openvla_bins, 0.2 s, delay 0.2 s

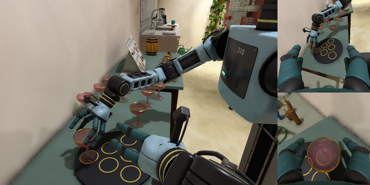R -202 152 663, -57 81 -17, -67 -32 67, 96, tips 19 -56 131, 19 56 131, -19 56 131, -19 -56 131. L 17 110 405, -27 -1 96, 91 31 26, 112, tips 19 66 131, 19 -66 131, -19 -66 131, -19 66 131. Base. Camera 544, 2 -91 -42

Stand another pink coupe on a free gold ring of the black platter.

121 102 147 128 141 134 220 128 128 128 128 128 128 128 128 128 128 128 128 128 128 128 128 128 128 255 128 128 128 128 128 128 128 128 128 128 128 128 128 128 128
